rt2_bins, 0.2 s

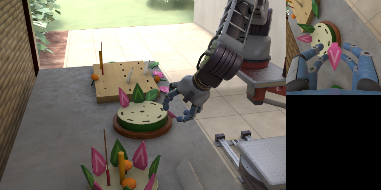R 789 465 925, 30 -55 -78, -66 47 -59, 49, tips 18 -33 147, 18 33 147, -18 29 149, -18 -23 151. Base. Camera 1038 1297 1379, -15 -89 -43, -98 18 -2

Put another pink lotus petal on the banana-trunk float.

0 131 120 133 149 112 86 155 128 128 128 128 128 128 128 128 128 128 128 128 128 128 128
